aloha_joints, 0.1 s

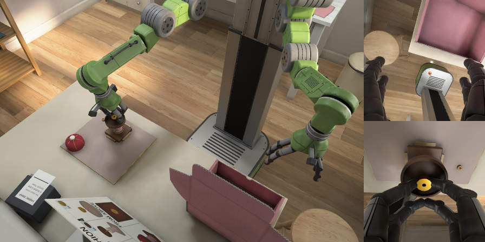R joints 5 22 58 6 39 -122 120, 563 -251 114, -22 -3 -97, 12 -99 0, 18, tips 18 -17 146, 18 17 146, -18 6 143, -18 -6 142. L joints 35 -27 91 51 134 141 -157, 433 398 214, 14 -7 -99, 32 -94 11, 126, tips 18 74 147, 18 -74 147, -18 -74 147, -18 74 147. Torso joints 759. Base. Camera 984 405 974, -49 -39 -78, -61 79 -1
[0.604, -0.476, 1.582, 0.884, 2.332, 2.457, -2.736, 1.00, 0.018, 0.074, 0.147, 0.018, -0.074, 0.147, -0.018, -0.074, 0.147, -0.018, 0.074, 0.147, 0.086, 0.390, 1.009, 0.107, 0.687, -2.135, 2.099, 0.14, 0.018, -0.017, 0.146, 0.018, 0.017, 0.146, -0.018, 0.006, 0.143, -0.018, -0.006, 0.142, 0.759, 0.000, 0.000, 0.000]

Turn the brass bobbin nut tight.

[0.604, -0.477, 1.583, 0.884, 2.332, 2.457, -2.736, 1.00, 0.018, 0.074, 0.147, 0.018, -0.074, 0.147, -0.018, -0.074, 0.147, -0.018, 0.074, 0.147, 0.122, 0.395, 1.065, 0.012, 0.748, -2.071, 2.500, 0.02, 0.018, -0.003, 0.140, 0.018, -0.003, 0.137, -0.018, -0.003, 0.138, -0.018, 0.003, 0.138, 0.759, 0.000, 0.000, 0.000]
